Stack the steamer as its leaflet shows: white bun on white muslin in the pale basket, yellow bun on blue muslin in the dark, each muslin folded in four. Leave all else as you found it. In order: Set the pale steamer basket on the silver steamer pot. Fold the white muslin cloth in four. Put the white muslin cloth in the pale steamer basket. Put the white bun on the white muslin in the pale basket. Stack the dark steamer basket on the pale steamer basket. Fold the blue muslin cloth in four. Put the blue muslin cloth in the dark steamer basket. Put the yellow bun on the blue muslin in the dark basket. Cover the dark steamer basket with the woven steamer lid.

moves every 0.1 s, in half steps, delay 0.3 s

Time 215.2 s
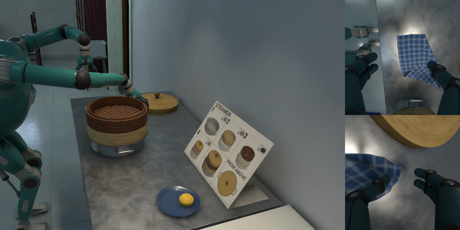C525 R464682647548587513587451503043t500469645i512530647m488529647e398615577 L377643672500600500594501535092t500555646i512446647m488446647e330586731

R432468504502514521500 L497518501500496500500i500512500m500512500
R403490507503520530500 L495562503500494500500t500497500i500512500m500512500
R393502508502524534500 L495584503500494500500t500494500i500505500m500505500
R391502507500526534500 L497584503500494500500t500489500i500505500m500505500
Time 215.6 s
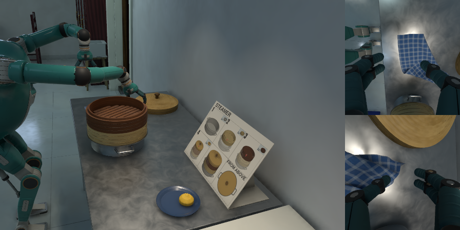C525 R458672647544589512590456499043t500469645i512530647m488529647e399610575 L377637672500600499593500536065t500542646i512460647m488460647e330583731

R389504507498526533500 L495582503500494500500t500493499i500506499m500506499
R391504507496526532500 L495580503500494500500t500498500i500503500m500503500e503534503
R403504507495522530500 L496570501501494498500t500495499i500503499m500503499
R420504506494518525500 L497558501501496498500t500486497i500509498m500508498
